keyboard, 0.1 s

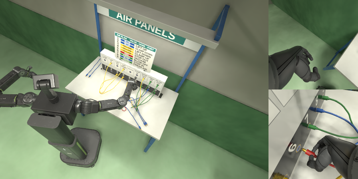R 131 1346 1013, -21 70 68, 72 58 -37, 4, tips 15 25 91, 15 46 93, 5 38 52, -8 37 46, -18 35 42. L -814 1166 909, 62 78 3, 57 -42 -71, 14, tips 14 -21 90, 14 -58 91, 5 -37 62, -8 -34 56, -18 -33 50. Base. Camera 2212, 8 81 58, 99 -10 0

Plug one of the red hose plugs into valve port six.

R> f1 w1 x4
